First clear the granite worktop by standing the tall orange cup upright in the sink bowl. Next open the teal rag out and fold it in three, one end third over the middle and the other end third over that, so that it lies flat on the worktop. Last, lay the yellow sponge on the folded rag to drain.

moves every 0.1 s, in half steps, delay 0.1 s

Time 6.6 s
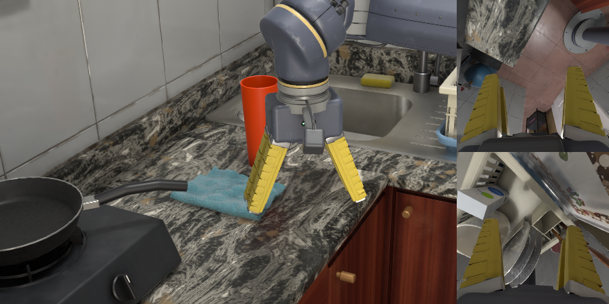C525 R674606627500600500599500511110e754556597 L522611458500600500599500513110e548565539

hold
Le501484501
Le506458503
Le510440504
Le511434503
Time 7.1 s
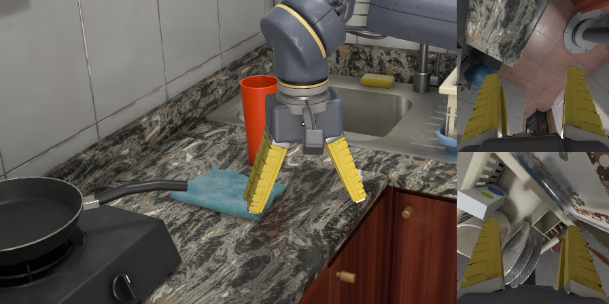C525 R674606627500600500599500511110e754556597 L522611458500600500599500513110e548561540

Le513434498
Le513432496
Le514430491
Le514430488
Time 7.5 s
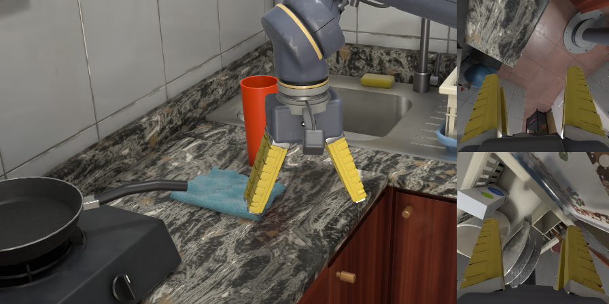C525 R674606627500600500599500511110e754556597 L522612458500600500599500513110e551547539

Le515430484
Le515430481
Le515430476
Le515432473
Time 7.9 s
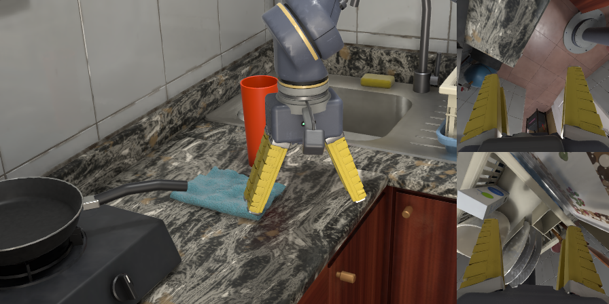C525 R674606627500600500599500511110e754556597 L522611458500600500599500513110e554532536

Le516432469
Le515434464
Le516436460
Le516438457
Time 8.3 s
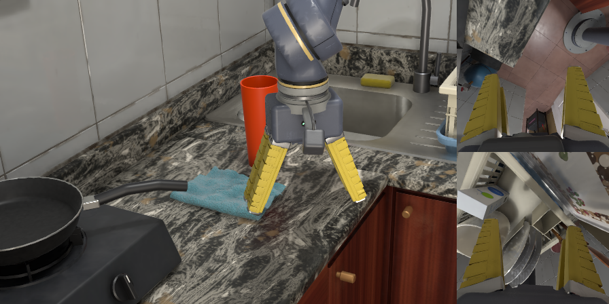C525 R674606627500600500599500511110e754556597 L522611458500600500599500513110e557517529

Le516440454
Le516444452
Le515446447
Le513450446
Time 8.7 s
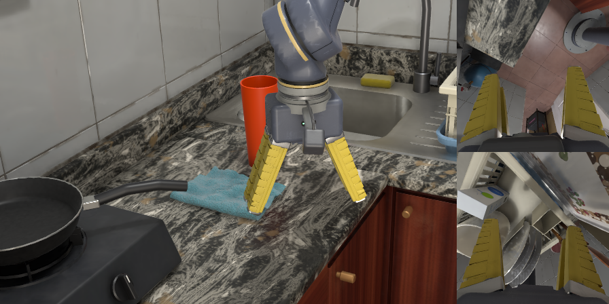C525 R674606627500600500599500511110e754556597 L522611458500600500599500513110e560504519

Le513456449
hold
Le504490487
hold
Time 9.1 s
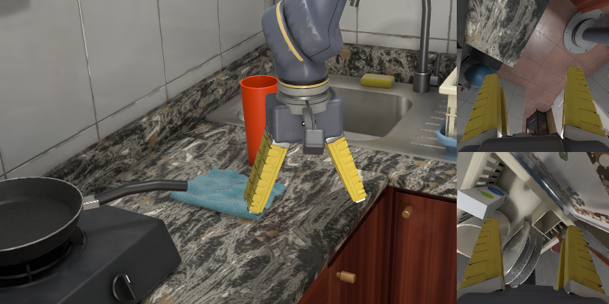C525 R674606627500600500599500511110e754556597 L522611458500600500599500513110e562496509

hold
L499498516500498500500
L496496535
L497494561500496500500
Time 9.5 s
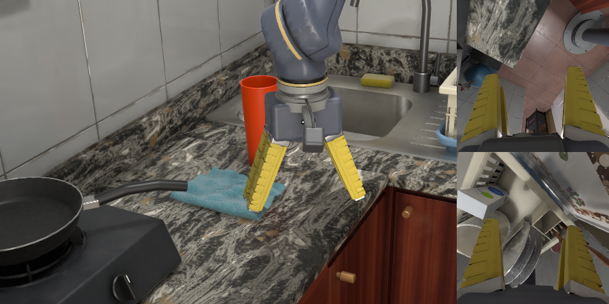C525 R674605627500600500599500511110e754556597 L521611460500600500599500514110e563496510

L496492579500492500500
L493490596500492500500e539512574
L492490603500492500500e545514574
L492488606500492500500e546518576
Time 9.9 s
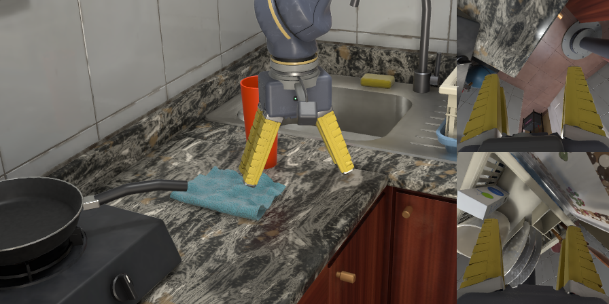C525 R674606627500600500599500511110e754556597 L520609478500600499598500519110e569498523

L492488609501490499500e546522573
L492490609503490500500e546524567
L492490606503492500500e546526562
L492488609501492501500e545526557
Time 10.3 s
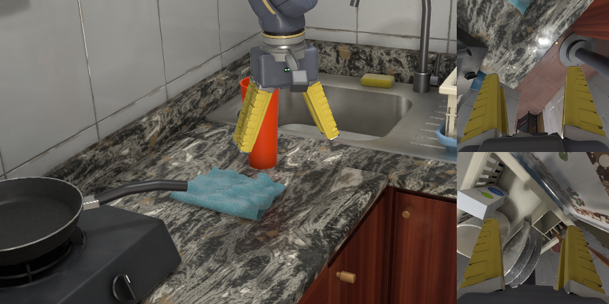C525 R674606627500600500599500511110e754556597 L518607501500600500597500526110e580503539

L492488609500490500500e543528553
L493490608501490499500
L492490606503492500500
L490488608501492501500e535530539
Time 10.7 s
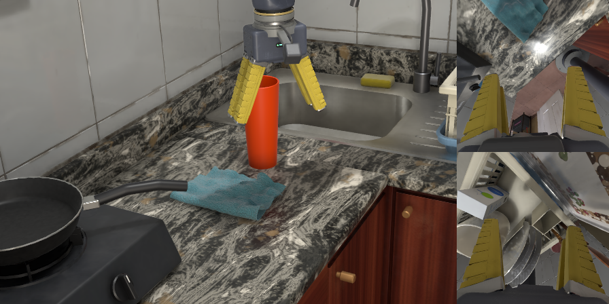C525 R674606627500600500599500511110e754556597 L517605524500600499595500532110e589509552

L492488609501492501500e529530533
L493492608501492499500e525532532
L492498606501490499500e517538531
L490502608501490501500e512540528
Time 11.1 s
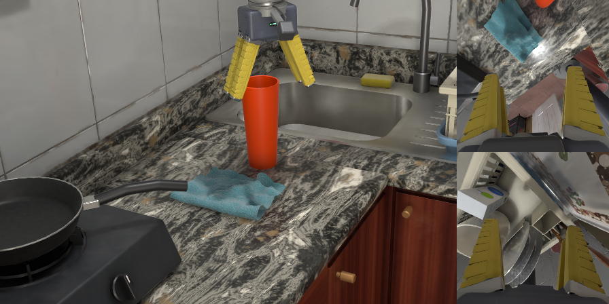C525 R674606627500600500599500511110e754556597 L515603547500600499592500538110e596517560

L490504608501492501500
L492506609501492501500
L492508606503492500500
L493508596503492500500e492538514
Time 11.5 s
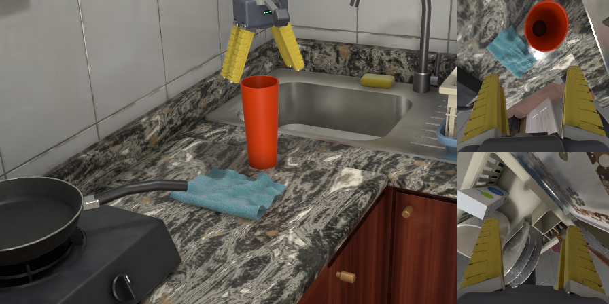C525 R674606627500600500599500511110e754556597 L513603567500600499590500544110e598527566

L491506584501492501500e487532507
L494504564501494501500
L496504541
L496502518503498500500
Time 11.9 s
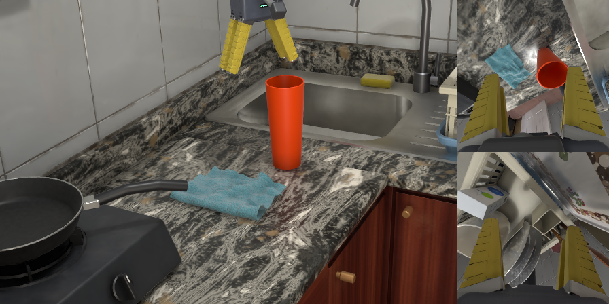C525 R674606628500600500599500511110e754556597 L512605587500600499587500549110e596534568

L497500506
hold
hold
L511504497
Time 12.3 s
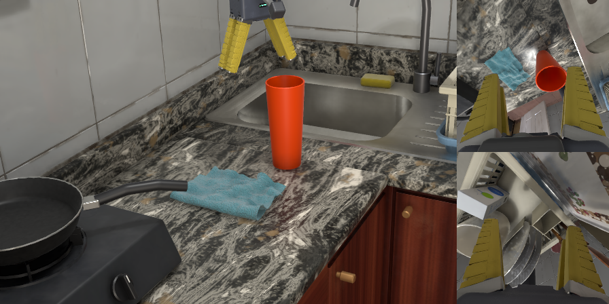C525 R674606627500600500599500511110e754556597 L512605588500600500587500549110e595536568

L527510495
L545516496
L555522495
L549536495
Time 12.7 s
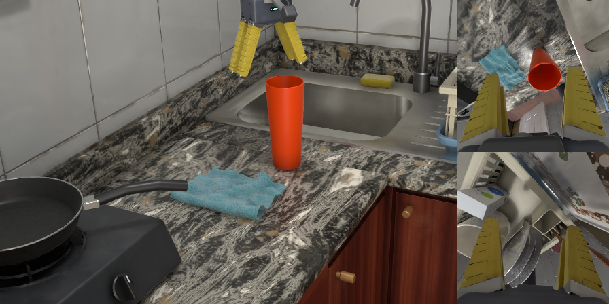C525 R674606627500600500599500511110e754556597 L517607587500600500587500549110e601535571

L535546498e531516514
L517554500
L506552500
L501546499
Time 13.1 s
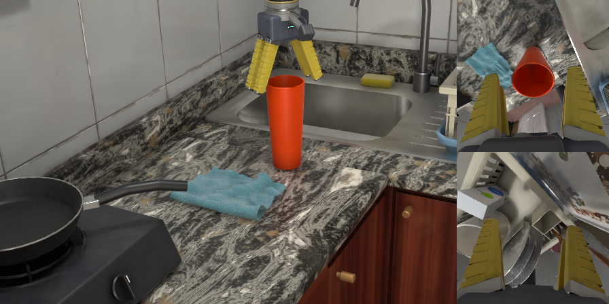C525 R674606627500600500599500511110e754556597 L525616587500600500587500549110e608539574

L500532500
L499516499
hold
hold
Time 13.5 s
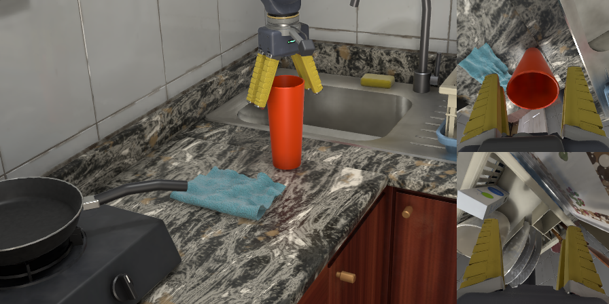C525 R674606627500600500599500511110e754556597 L525623587500600500587500549110e608544575

L500500500
L500500500500500500460
hold
hold
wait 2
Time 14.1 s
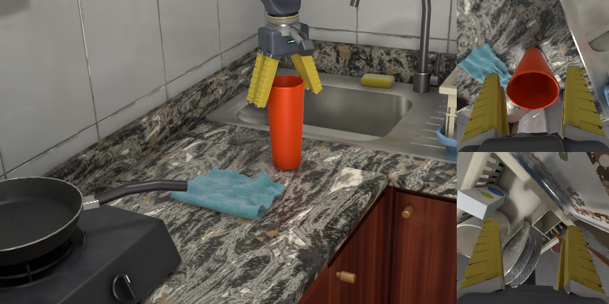C525 R674606627500600500599500511110e754556597 L525623587500600500587500549105e608544575

hold
hold
hold
hold
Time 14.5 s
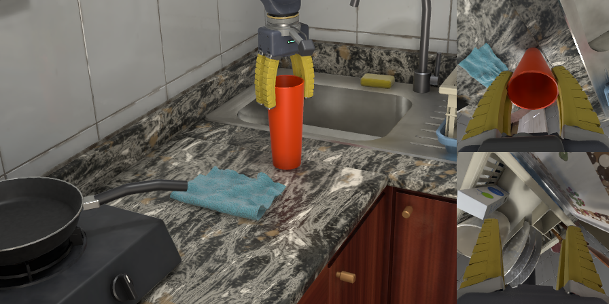C525 R674606627500600500599500511110e754556597 L525623587500600500587500549069e608544575

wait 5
L500496500
L500484500
L501468504
L513450518
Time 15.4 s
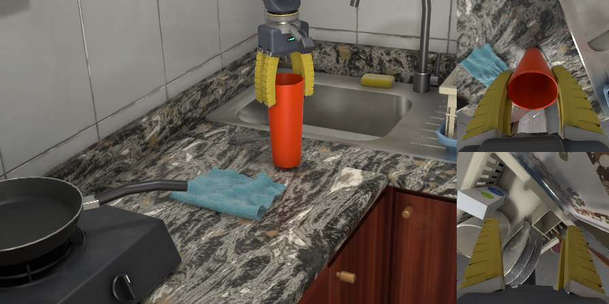C525 R674606627500600500599500511110e754556597 L525621587500600500587500549069e608543575

L527444535e525468497
L545460560e537482502
L558484578e545504511
L565500588e547520515
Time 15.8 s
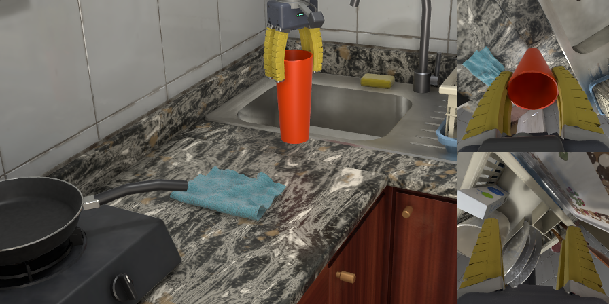C525 R674605627500600500599500511110e754556597 L532612596500600500587500549069e613538575

L566500589e543522513
L565498588e537520511
L565500588e533522509
L565500588e526522508
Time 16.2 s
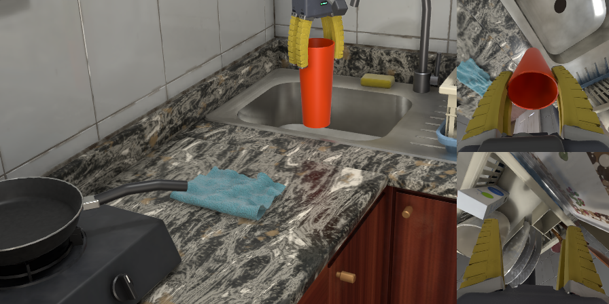C525 R674606627500600500599500511110e754556597 L546612615500600500587500549069e622542578

L565504588e520524508
L561518584
L556536577
L543560559
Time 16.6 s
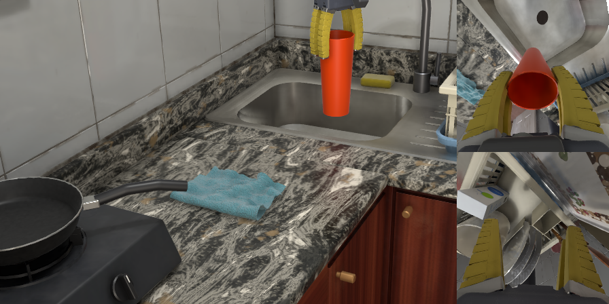C525 R674606627500600500599500511110e754556597 L559614633500600499587500549069e626548579

L529580539
L513592518
L504598507e499554504
L499598501e494552503
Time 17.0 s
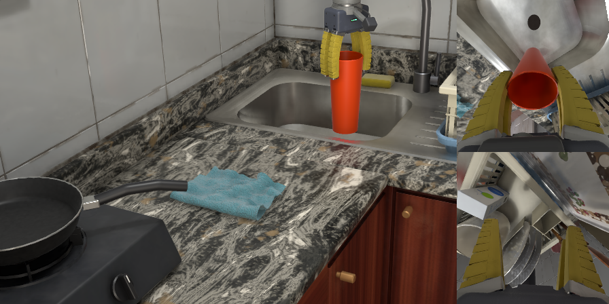C525 R674606627500600500599500511110e754556597 L564632641500600499587500549069e626561581

L497598500
L499594499
L499582499
L499562499
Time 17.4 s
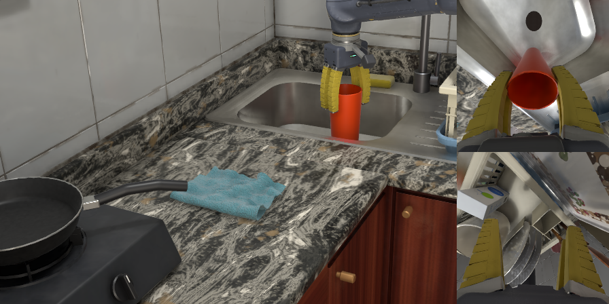C525 R674606627500600500599500511110e754556597 L564652641500600500587500549069e624573582

L500542500
L500520500
hold
L500498500
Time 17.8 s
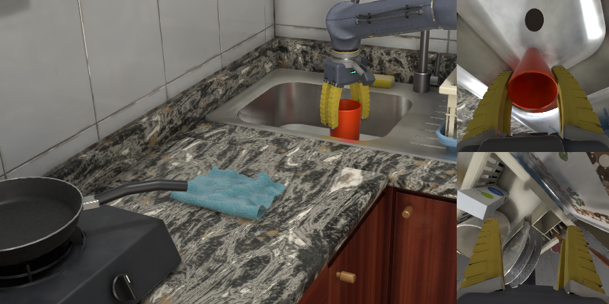C525 R674606627500600500599500511110e754556597 L564660641500600500587500549069e623580581

hold
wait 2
L500502500
L500506500
L500512500
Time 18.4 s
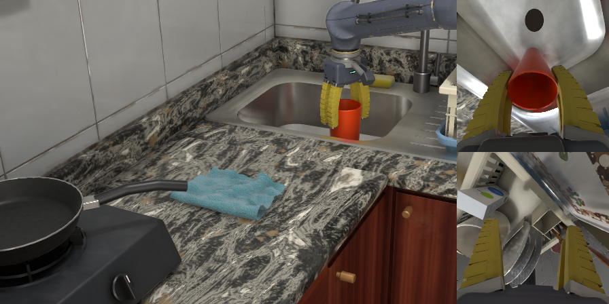C525 R674606627500600500599500511110e754556597 L564660641500600500587500549069e623580581

L500512500
L500512500
L500510500
L500500500
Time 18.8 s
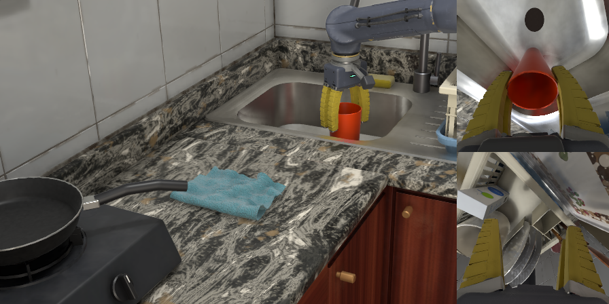C525 R674606627500600500599500511110e754556597 L564662641500600500587500549069e623581581

hold
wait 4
L500500500500500500529
hold
hold
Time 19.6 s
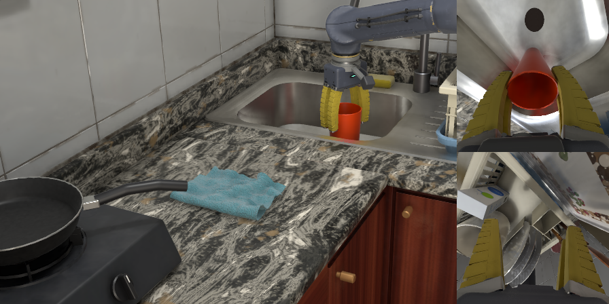C525 R674606627500600500599500511110e754556597 L564662641500600500587500549069e623581581

hold
hold
hold
hold
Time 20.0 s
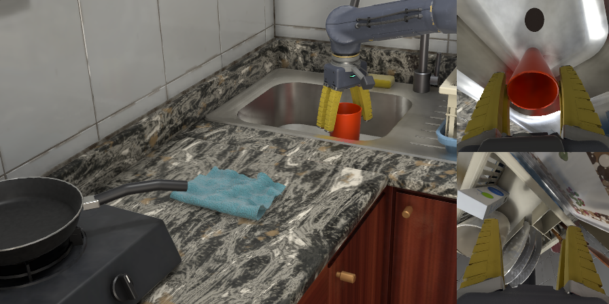C525 R674606627500600500599500511110e754556597 L564662641500600500587500549098e623581581

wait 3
L500498500
L500486500
L500468500
L500442500
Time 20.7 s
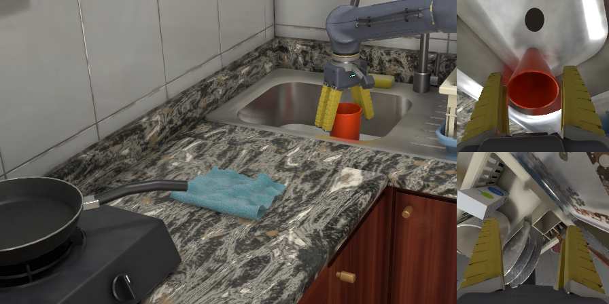C525 R674606627500600500599500511110e754556597 L564662641500600500587500549100e623581581

L499420499
L486412480500498500500
L470418457500494500500
L452446434499488499500e504448499
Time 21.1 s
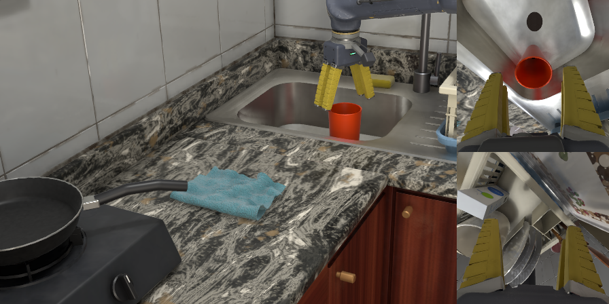C525 R674606627500600500599500511110e754556597 L564648640500600501587500549100e626571582

L441478417497484500500e491466497
L432500409497484500500e483480497
L433504408499484501500
L433502408500484500500
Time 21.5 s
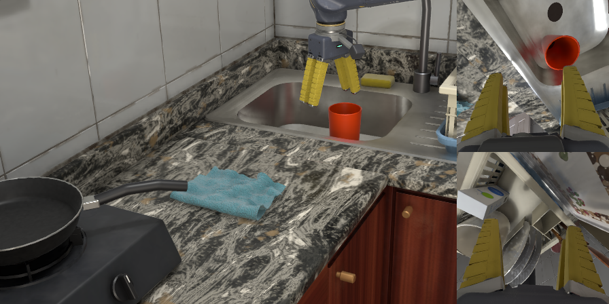C525 R674606627500600500599500511110e754556597 L552639623500600500581500558100e625563581

L433504408500484500500
L432506409497484500500
L434506411497484500500e453492491
L435504409500484500500
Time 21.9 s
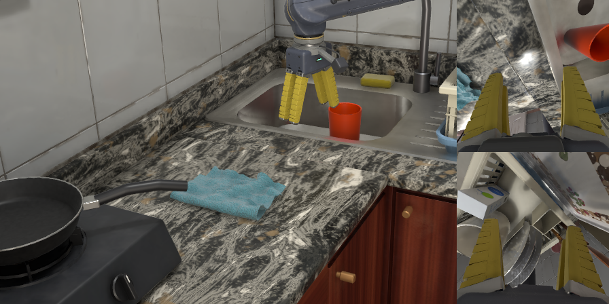C525 R674606627500600500599500511110e754556597 L537640603500600501574500567100e619562581

L435502409500484500500
L433504408499484501500
L433504408499484501500
L435504409500484500500e433496480
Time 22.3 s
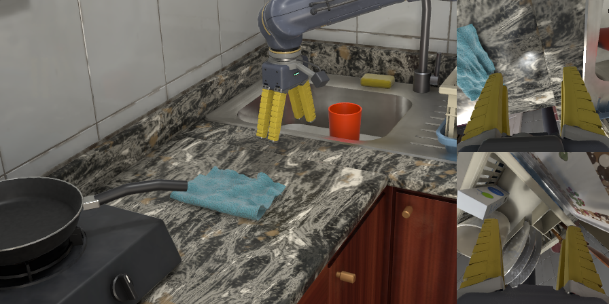C525 R674606627500600500599500511110e754556597 L524641584500600501565500576100e607560578

L434504411500484500500e429494476
L438504415499484501500e435498476
L445502424499486501500
L458502443500490500500
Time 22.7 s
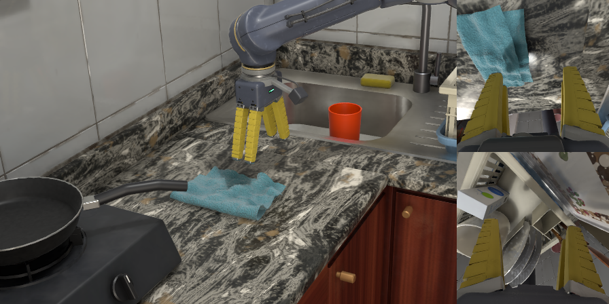C525 R674606627500600500599500511110e754556597 L511641567500600501557500582100e593560573

L470502459500494500500
L484502479
L496500493499498501500
hold
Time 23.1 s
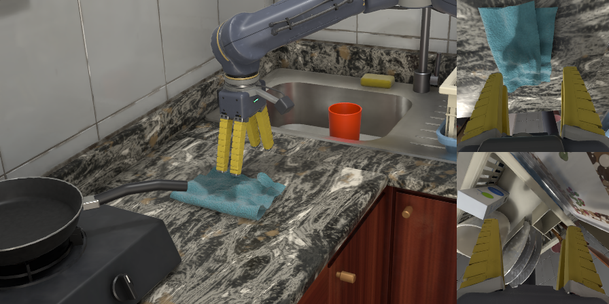C525 R674606627500600500599500511110e754556597 L503642556500600501552500586100e585560570

hold
L496508507500500500460
L492516514497500500460
L488524519497500500460
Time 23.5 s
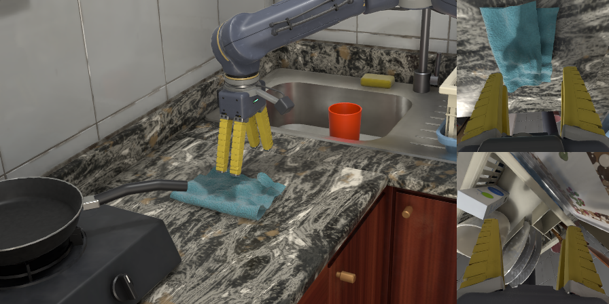C525 R674606627500600500599500511110e754556597 L503642556500600500551500586100e585561570

L486528520499500501500
L485534524497500503500
L483538526497500503460
L486538520499500501460
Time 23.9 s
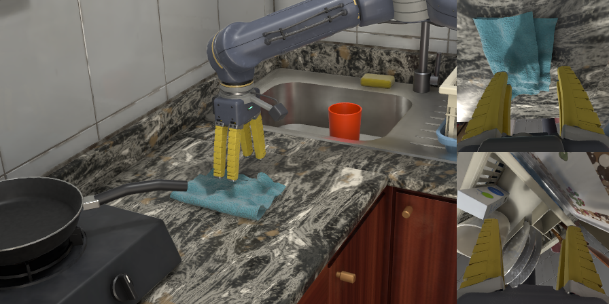C525 R674605627500600500599500511110e754556597 L500648560499600498551503586080e584568569

L492536511500500500460
L496534507500500500460e494520497
L499530504501500501466
L499526501
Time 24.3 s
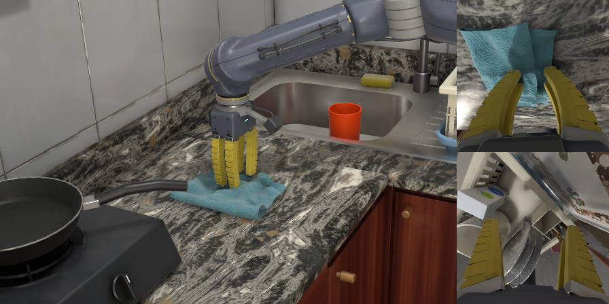C525 R674606627500600500599500511110e754556597 L498656564499600496551504586034e582575568

L500522500
L500514500
hold
hold
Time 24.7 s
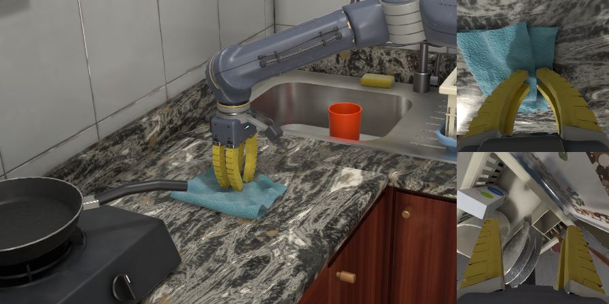C525 R674605627500600500599500511110e754556597 L498659564498600497551503586013e582577568

L499514499497500500540
L499514499497500500540
L501512499500500500540
L501512499500500500540
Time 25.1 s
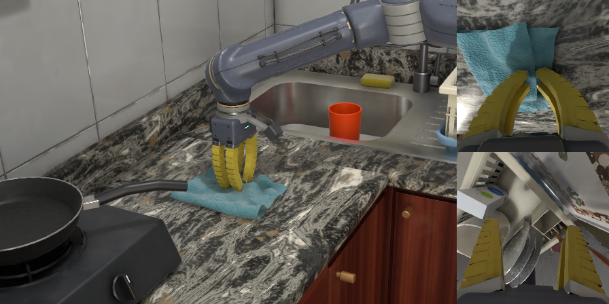C525 R674605627500600500599500511110e754556597 L498659564498600496551504586013e582577568

L501512499500500500540
L500514500499500499540
L501516501499500499540
L503516503500500500540
